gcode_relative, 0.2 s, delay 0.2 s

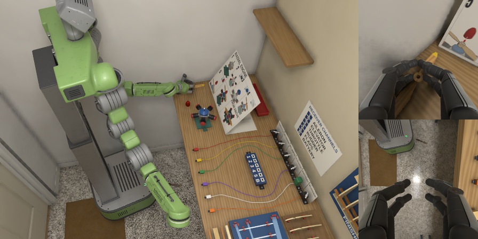R 191 -618 879, 5 25 -97, 98 -17 0, 30, tips 18 -23 146, 18 23 147, -18 23 147, -18 -23 147. L 627 138 848, 75 37 -55, 44 -90 0, 0, tips 18 5 147, 18 -8 147, -18 -17 146, -18 18 146. Base. Camera 51 -987 2195, 24 54 -81, 91 -41 -1

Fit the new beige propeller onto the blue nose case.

T1 G91 G1 X0.0 Y0.0 Z0.0 A0.0 B0.0 C0.0 S30.7
T2 G91 G1 X-0.5 Y-0.7 Z4.9
